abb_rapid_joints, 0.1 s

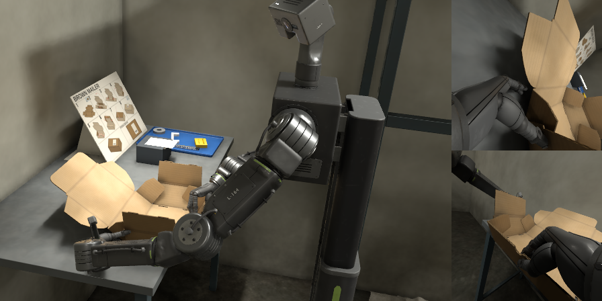R joints -8 38 -43 127 14 -32 36, 327 -15 910, 7 52 -85, 85 41 33, 0, tips 14 29 103, 18 41 105, 4 39 103, -9 35 100, -23 40 92. L joints 36 28 -39 49 113 -69 11, 531 137 903, -44 -89 -14, -79 31 52, 81, tips 12 12 103, 20 -89 104, 5 -89 105, -8 -33 56, -18 -33 50. Torso joints 829. Base. Camera 82 1271 1699, 12 -91 -39, -98 -16 7
T_ROB_R: MoveAbsJ [-8.5,38.1,-43.0,127.2,13.6,-32.1,35.8], vmax, fine, tool0;
T_ROB_R: g_MoveTo 0.0;
T_ROB_R: Set_thumb [14.1,29.3,103.2];
T_ROB_R: Set_index [17.7,41.1,105.1];
T_ROB_R: Set_middle [4.0,38.7,103.0];
T_ROB_R: Set_ring [-9.2,35.0,100.5];
T_ROB_R: Set_little [-22.9,40.3,92.0];
T_ROB_L: MoveAbsJ [35.9,28.2,-39.0,49.4,113.5,-69.4,11.4], vmax, fine, tool0;
T_ROB_L: g_MoveTo 80.6;
T_ROB_L: Set_thumb [12.2,12.3,102.6];
T_ROB_L: Set_index [20.2,-89.1,104.3];
T_ROB_L: Set_middle [5.1,-89.2,105.1];
T_ROB_L: Set_ring [-8.0,-33.4,55.6];
T_ROB_L: Set_little [-17.5,-32.8,50.2];
Set_torso [829.2];
Set_base [0.0,0.0,0.0];

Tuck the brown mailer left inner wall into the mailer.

T_ROB_R: MoveAbsJ [0.2,40.3,-46.4,126.1,25.4,-38.5,36.2], vmax, fine, tool0;
T_ROB_R: Set_thumb [11.1,57.5,89.1];
T_ROB_R: Set_index [14.7,18.6,91.6];
T_ROB_R: Set_middle [4.2,30.0,97.4];
T_ROB_R: Set_ring [-9.2,34.9,100.4];
T_ROB_R: Set_little [-22.8,40.2,92.0];
T_ROB_L: MoveAbsJ [35.7,26.7,-39.3,49.8,113.4,-68.7,13.1], vmax, fine, tool0;
T_ROB_L: g_MoveTo 80.4;
T_ROB_L: Set_thumb [13.0,10.7,103.2];
T_ROB_L: Set_index [20.2,-89.4,104.3];
T_ROB_L: Set_middle [5.0,-89.5,105.0];
T_ROB_L: Set_ring [-8.0,-33.4,55.7];
T_ROB_L: Set_little [-18.2,-32.9,49.5];
